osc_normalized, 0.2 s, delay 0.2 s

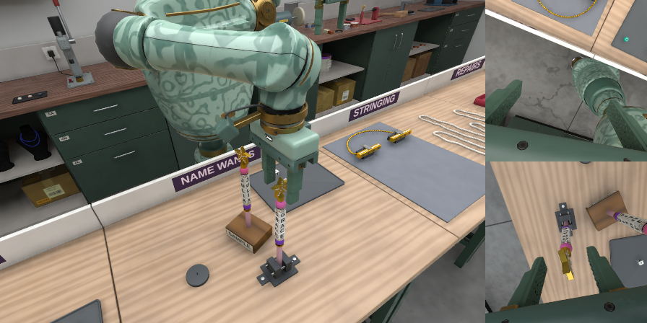R 620 -221 259, 0 0 -100, -99 13 0, 53. L 283 350 395, 0 0 -100, 0 -100 0, 110. Base. Camera 858 -472 564, -65 48 -59, 63 78 -7

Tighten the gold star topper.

[0.001, 0.004, -0.003, -0.001, 0.000, 0.651, 0.03, 0.000, 0.000, 0.000, 0.000, 0.000, 0.000, -1.00, 0.000, 0.000, 0.000]
